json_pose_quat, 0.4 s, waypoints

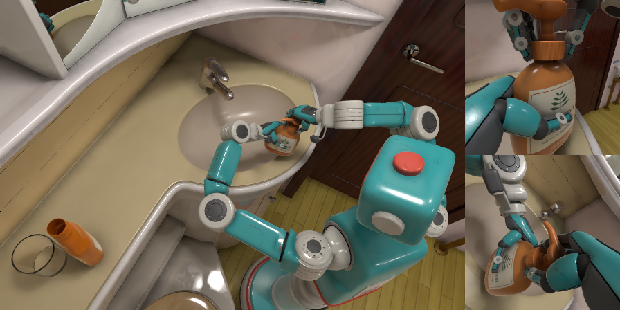R 364 61 999, 6 13 -99, 90 42 11, 23, tips 11 17 81, 15 49 83, 2 50 83, -9 45 80, -18 46 72. L 369 64 933, -47 -63 -62, -69 70 -19, 35, tips 21 -8 81, 13 -54 83, 2 -53 83, -9 -51 80, -18 -50 73. Camera 6 412 1630, 44 -24 -87, -31 -94 10
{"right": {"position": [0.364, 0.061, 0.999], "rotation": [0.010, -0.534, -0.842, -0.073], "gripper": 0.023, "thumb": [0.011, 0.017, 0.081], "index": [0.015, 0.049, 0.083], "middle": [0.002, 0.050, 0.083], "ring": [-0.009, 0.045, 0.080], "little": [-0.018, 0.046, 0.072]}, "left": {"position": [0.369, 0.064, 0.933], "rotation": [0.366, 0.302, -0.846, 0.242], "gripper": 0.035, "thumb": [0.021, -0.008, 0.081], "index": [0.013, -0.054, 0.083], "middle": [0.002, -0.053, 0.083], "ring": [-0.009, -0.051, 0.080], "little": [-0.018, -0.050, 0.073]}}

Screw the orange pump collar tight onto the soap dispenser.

{"right": {"position": [0.379, 0.062, 0.997], "rotation": [0.029, -0.680, -0.728, -0.088], "gripper": 0.008, "thumb": [0.017, 0.057, 0.050], "index": [0.013, 0.020, 0.068], "middle": [0.003, 0.030, 0.075], "ring": [-0.008, 0.036, 0.078], "little": [-0.018, 0.043, 0.072]}, "left": {"position": [0.386, 0.068, 0.931], "rotation": [0.263, 0.477, -0.772, 0.328], "gripper": 0.020, "thumb": [0.019, -0.058, 0.044], "index": [0.013, -0.021, 0.070], "middle": [0.003, -0.035, 0.077], "ring": [-0.008, -0.043, 0.079]}}
